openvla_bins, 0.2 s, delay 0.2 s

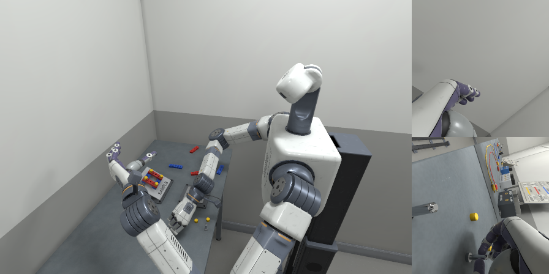R -132 381 901, -59 71 38, -19 34 -92, 0, tips 17 35 106, 19 56 108, 6 43 74, -10 40 66, -22 39 59. L -218 41 670, 19 -58 79, 97 21 -8, 96, tips 15 12 123, 21 -106 124, 4 -106 125, -13 -107 122, -28 -104 102. Camera 784, 0 -88 -48

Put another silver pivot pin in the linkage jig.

129 103 123 130 130 129 0 129 129 127 128 128 128 128 128 126 128 128 126 128 128 127 128 128 128 128 128 128 255 128 128 128 128 128 128 128 128 128 128 128 128 128 128 128
